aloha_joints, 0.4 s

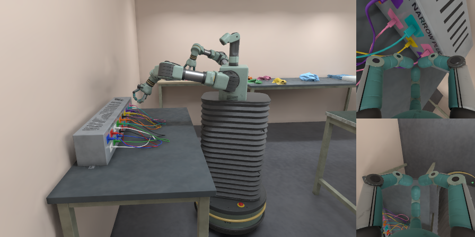R joints 144 72 -116 119 -124 117 23, 423 -413 267, 36 -13 -93, -87 31 -38, 13, tips 0 -14 132, 12 7 132, -13 8 133. L joints 104 23 -107 90 -141 87 61, 671 130 138, 60 14 -79, 77 17 61, 10, tips 0 13 131, 11 -6 131, -11 -7 131. Torso joints 273. Base. Camera 11 1543 487, 24 -92 -30, -97 -24 -2
[1.812, 0.400, -1.860, 1.572, -2.469, 1.527, 1.061, 0.07, 0.000, 0.013, 0.131, 0.011, -0.006, 0.131, -0.011, -0.007, 0.131, 2.511, 1.252, -2.020, 2.072, -2.157, 2.049, 0.408, 0.09, 0.000, -0.014, 0.132, 0.012, 0.007, 0.132, -0.013, 0.008, 0.133, 0.273, 0.000, 0.000, 0.000]

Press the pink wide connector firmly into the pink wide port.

[1.781, 0.315, -1.847, 1.445, -2.433, 1.534, 1.047, 0.09, 0.000, 0.014, 0.132, 0.013, -0.007, 0.133, -0.012, -0.008, 0.133, 2.512, 1.252, -2.019, 2.074, -2.157, 2.051, 0.410, 0.09, 0.000, -0.015, 0.132, 0.012, 0.007, 0.132, -0.012, 0.008, 0.133, 0.273, 0.000, 0.000, 0.000]
